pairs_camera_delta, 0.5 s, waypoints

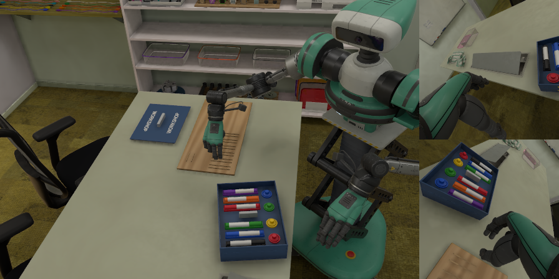R 39 50 1606, 9 68 73, -19 73 -66, 27, tips 15 26 125, 24 68 125, 7 68 126, -10 40 66, -21 39 60. L 358 256 1161, 5 78 63, 79 -42 45, 96, tips 15 12 123, 21 -106 124, 4 -106 125, -13 -107 122, -28 -104 102. Base. Camera 1196, -6 -77 -63

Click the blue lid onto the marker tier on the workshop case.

R: position x=-101 y=-73 z=+124 rotation rx=-5.8 ry=+22.7 rz=+23.5 grip=-1 thumb thumb_x=+0 thumb_y=+0 thumb_z=+0 index index_x=+0 index_y=+0 index_z=+0 middle middle_x=+0 middle_y=+0 middle_z=+0 little little_x=-1 little_y=+0 little_z=-1 | L: position x=+0 y=+0 z=+0 | base forward=+0 left=+0 turn_left=+0.0
